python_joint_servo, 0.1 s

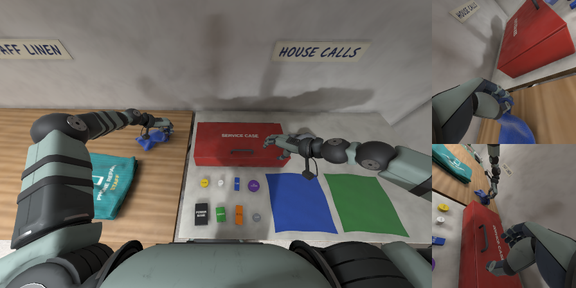R joints 154 78 16 131 23 -2 -90, 428 -219 1032, 18 19 -97, 66 70 26, 52, tips 12 7 104, 18 72 105, 3 72 105, -11 73 102. L joints 103 28 15 62 -23 -30 -68, 622 251 911, 5 -5 -100, -58 81 -7, 0, tips 13 -40 102, 20 -46 105, 3 -48 105, -11 -43 102. Torso joints 795. Base. Head 0 55. Camera 127 0 1517, 57 0 -82, 0 -100 0
right.servo_j([2.693, 1.367, 0.283, 2.288, 0.407, -0.028, -1.563])
right.gripper.move(0.052)
right.move_thumb(0.012, 0.007, 0.104)
right.move_index(0.018, 0.072, 0.105)
right.move_middle(0.003, 0.072, 0.105)
right.move_ring(-0.011, 0.073, 0.102)
left.servo_j([1.797, 0.496, 0.262, 1.073, -0.397, -0.532, -1.181])
left.gripper.move(0.000)
left.move_thumb(0.013, -0.040, 0.102)
left.move_index(0.020, -0.046, 0.105)
left.move_middle(0.003, -0.048, 0.105)
left.move_ring(-0.011, -0.043, 0.102)
torso.move(0.795)
base.move(0.000, 0.000, 0.000)
head.move(0.000, 0.960)

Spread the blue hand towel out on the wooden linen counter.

right.move_thumb(0.013, 0.007, 0.104)
left.servo_j([1.865, 0.535, 0.249, 1.127, -0.405, -0.522, -1.175])
left.move_thumb(0.016, -0.059, 0.091)
left.move_index(0.017, -0.031, 0.098)
left.move_middle(0.004, -0.040, 0.101)
left.move_ring(-0.011, -0.042, 0.102)
head.move(0.000, 0.957)
